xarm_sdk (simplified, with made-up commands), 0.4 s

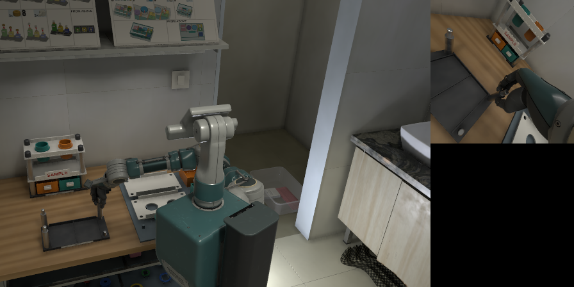R 655 -41 86, 3 1 -100, 100 -5 3, 12, tips 15 33 124, 24 60 125, 6 59 125, -10 43 56, -22 42 51. Base. Camera -563 638 1092, 61 -64 -47, -70 -71 7
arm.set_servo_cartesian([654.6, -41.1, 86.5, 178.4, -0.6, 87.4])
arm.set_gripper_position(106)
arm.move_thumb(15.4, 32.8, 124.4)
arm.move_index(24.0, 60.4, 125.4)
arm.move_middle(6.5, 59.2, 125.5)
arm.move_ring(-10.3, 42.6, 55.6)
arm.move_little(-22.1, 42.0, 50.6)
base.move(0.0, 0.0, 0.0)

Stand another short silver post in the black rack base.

arm.set_servo_cartesian([654.2, -41.0, 72.9, 178.5, -0.7, 87.3])
arm.set_gripper_position(1)
arm.move_thumb(17.1, 45.2, 120.4)
arm.move_index(22.4, 52.8, 122.8)
arm.move_middle(6.3, 54.4, 123.5)
arm.move_ring(-10.6, 42.0, 56.0)
arm.move_little(-21.7, 42.0, 50.6)
base.move(0.1, -0.1, 0.0)
